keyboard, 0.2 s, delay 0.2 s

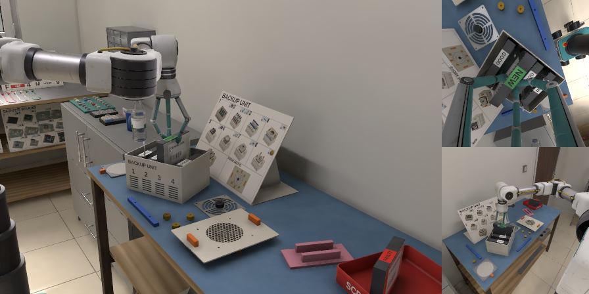R -161 465 1336, 1 100 3, -92 0 40, 13, tips 0 -27 198, 2 6 194, -3 5 199. Base. Camera 1463, 0 35 94, 100 -1 0

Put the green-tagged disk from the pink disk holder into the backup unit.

> z33
